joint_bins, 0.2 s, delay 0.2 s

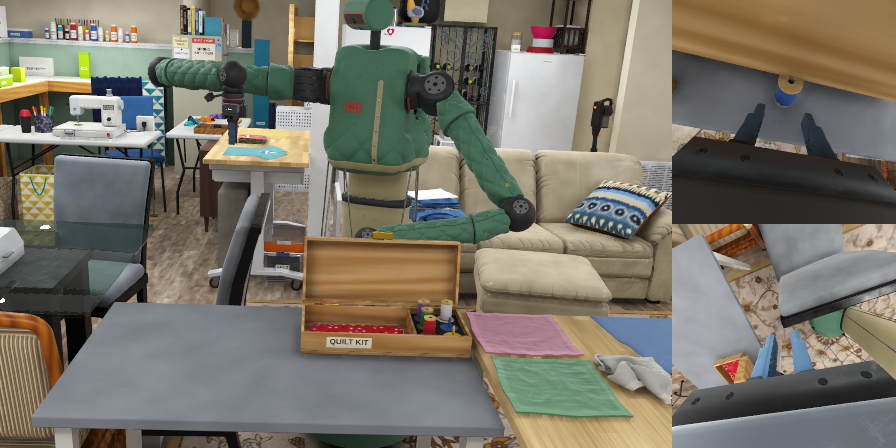R joints 98 73 -91 133 -84 93 -42, 556 -338 473, 0 0 -100, -98 -21 0, 20. L joints 35 42 -77 113 -4 -83 94, 668 169 40, 69 23 -69, 31 -95 0, 52. Torso joints 872. Base. Camera 2553 593 836, -92 -26 -28, -29 96 5

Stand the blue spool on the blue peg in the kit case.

128 128 128 128 128 128 128 46 131 128 126 126 130 129 129 120 128 128 128 128
